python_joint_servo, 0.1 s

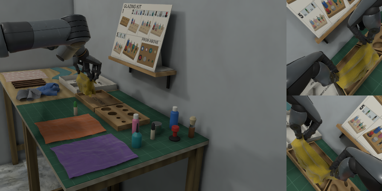R joints 96 27 -96 94 54 -61 91, 601 131 169, 5 1 -100, 98 20 5, 0, tips 14 38 124, 24 51 125, 6 51 125, -14 43 56. L joints 34 80 -41 116 58 -52 38, 604 292 168, 5 0 -100, -98 21 -5, 0, tips 15 -36 124, 24 -52 125, 6 -51 126, -14 -43 56. Torso joints 649. Base. Camera 49 -1109 531, 55 77 -32, 82 -57 5
right.servo_j([1.674, 0.478, -1.678, 1.646, 0.937, -1.067, 1.589])
right.gripper.move(0.000)
right.move_thumb(0.014, 0.038, 0.124)
right.move_index(0.024, 0.051, 0.125)
right.move_middle(0.006, 0.051, 0.125)
right.move_ring(-0.014, 0.043, 0.056)
left.servo_j([0.599, 1.402, -0.708, 2.023, 1.016, -0.909, 0.663])
left.gripper.move(0.000)
left.move_thumb(0.015, -0.036, 0.124)
left.move_index(0.024, -0.052, 0.125)
left.move_middle(0.006, -0.051, 0.126)
left.move_ring(-0.014, -0.043, 0.056)
torso.move(0.649)
base.move(0.000, 0.000, 0.000)

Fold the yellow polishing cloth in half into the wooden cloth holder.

right.servo_j([1.670, 0.474, -1.681, 1.639, 0.935, -1.064, 1.589])
right.move_thumb(0.023, 0.078, 0.102)
right.move_index(0.022, 0.029, 0.114)
right.move_middle(0.006, 0.033, 0.113)
right.move_ring(-0.013, 0.042, 0.057)
left.servo_j([0.597, 1.400, -0.709, 2.017, 1.015, -0.905, 0.658])
left.move_thumb(0.023, -0.078, 0.102)
left.move_index(0.022, -0.031, 0.114)
left.move_middle(0.006, -0.028, 0.111)
left.move_ring(-0.013, -0.043, 0.056)
